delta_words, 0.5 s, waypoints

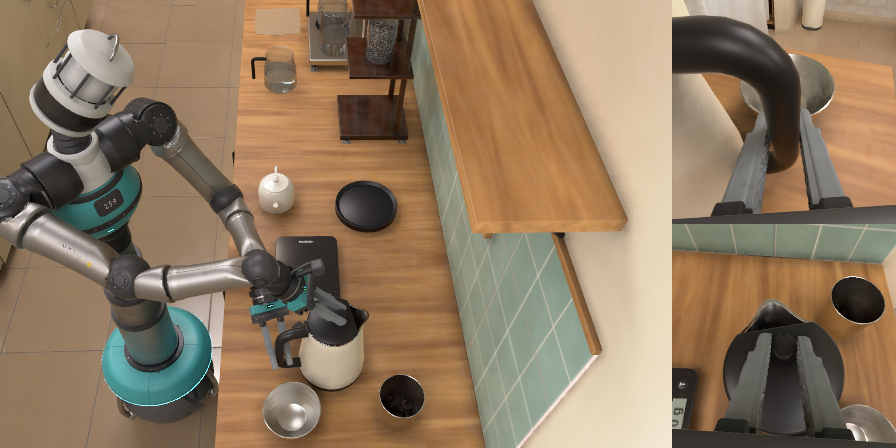R 60 1162 663, 71 71 -2, -1 -1 -100, 23. L -65 1292 611, 28 49 -82, -93 -8 -36, 23. Camera 1386, 4 79 62, 100 -4 0

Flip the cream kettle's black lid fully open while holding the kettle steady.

R left 3 up 7 tipaway 2 close 23 L down 1 away 1 tipleft 1 close 23
